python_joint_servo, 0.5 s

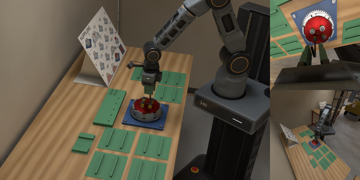R joints 42 18 124 0 38 24, 332 -241 157, -1 1 -100, -91 -41 0, 24. Torso joints 591. Base. Camera 1421 600 1088, -63 -54 -56, -67 74 4
arm.servo_j([0.725, 0.315, 2.170, 0.004, 0.670, 0.424])
arm.gripper.move(0.024)
torso.move(0.591)
base.move(0.000, 0.000, 0.000)

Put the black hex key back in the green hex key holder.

arm.servo_j([0.755, 0.298, 2.036, 0.054, 0.922, 0.342])
